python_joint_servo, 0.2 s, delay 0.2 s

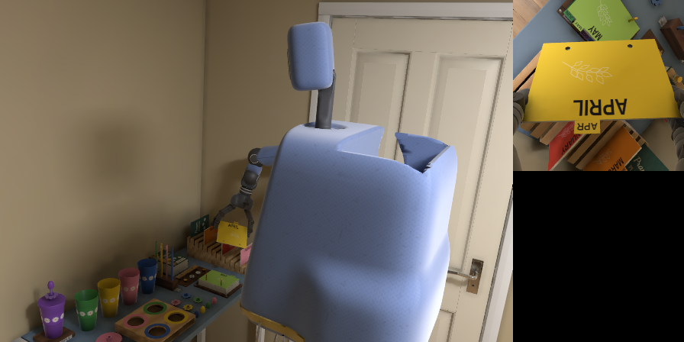R joints 72 76 -86 88 -63 7 59, 715 -654 224, 19 24 -95, 70 65 30, 146, tips 0 -81 177, 15 81 177, -15 94 177. Torso joints 922. Base. Camera -346 992 1034, 48 -84 -26, -86 -51 6
arm.servo_j([1.250, 1.332, -1.497, 1.542, -1.095, 0.126, 1.025])
arm.gripper.move(0.146)
arm.move_thumb(0.000, -0.081, 0.177)
arm.move_index(0.015, 0.081, 0.177)
arm.move_middle(-0.015, 0.094, 0.177)
torso.move(0.922)
base.move(0.000, 0.000, 0.000)

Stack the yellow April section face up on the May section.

arm.servo_j([1.170, 1.227, -1.468, 1.394, -1.190, 0.370, 1.343])
arm.gripper.move(0.130)
arm.move_thumb(0.000, -0.072, 0.178)
arm.move_index(0.015, 0.071, 0.179)
arm.move_middle(-0.015, 0.094, 0.176)
